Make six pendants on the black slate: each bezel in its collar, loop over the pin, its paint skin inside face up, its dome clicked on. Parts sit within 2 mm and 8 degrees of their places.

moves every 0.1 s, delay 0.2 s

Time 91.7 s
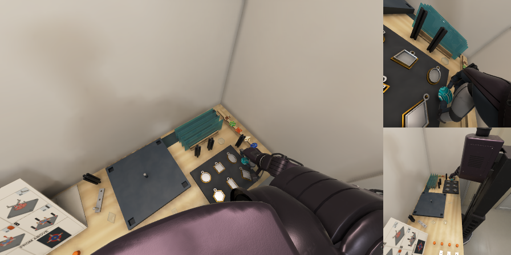C558 R560668307501600501459500591018t514518591i514560592m506537554r492534549l482534545e607585246

R445495480499474501500
R445496480500474500500
R446498481500475500500
R449501482499477500500
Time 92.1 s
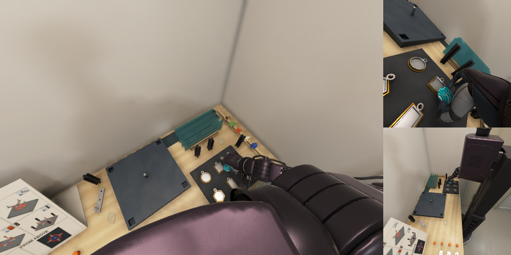C558 R538666299500600500430500571018t514518591i514559592m506537554r492535548l482535544e606587255

R458506485499481501500
R470511489499486501500
R482510494500491500500
R492505498
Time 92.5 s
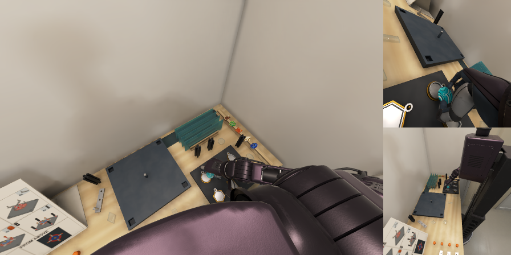C558 R520667292500600500412500548018t514518591i514559592m506537554r492535548l482535544e600596262

R497502499
hold
hold
R499503500t500504499i500493498
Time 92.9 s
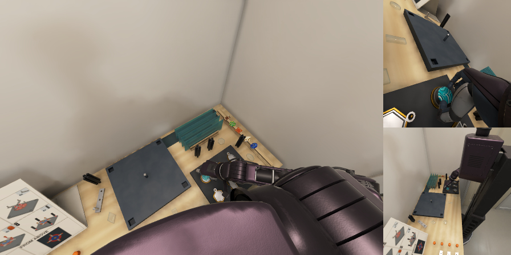C558 R517669291500600500410500543018t514518591i514559592m506537554r492535548l482535544e597599264

R499506500t500507497i501491496
R499507499t501508497r499501499
R500506500t501509497i502489496m500500499
R500504500l500500499
